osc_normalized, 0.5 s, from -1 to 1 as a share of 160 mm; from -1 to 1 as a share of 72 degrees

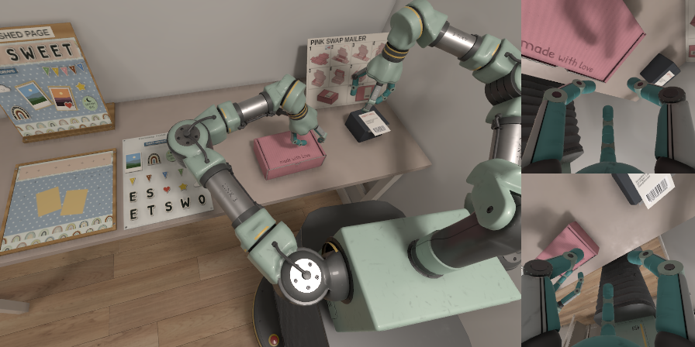R 513 -125 275, -3 6 -100, -86 -52 -1, 70, tips 0 -48 147, 35 20 146, -35 20 146. L 484 33 159, 5 -49 -87, 96 -21 18, 50, tips 0 40 147, 26 -15 147, -26 -15 147. Base. Camera -29 343 822, 51 -15 -85, -18 -98 7

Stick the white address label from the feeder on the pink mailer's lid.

[0.029, -0.149, 0.200, -0.023, -0.016, 0.000, -0.08, 0.000, 0.010, -0.001, 0.000, 0.000, 0.000, 0.000, 0.000, 0.000, 0.100, -0.679, 0.041, -0.162, -0.068, -0.002, 0.87, 0.000, -0.114, -0.030, -0.103, 0.062, -0.049, 0.103, 0.061, -0.050, 0.000, 0.000, 0.000]
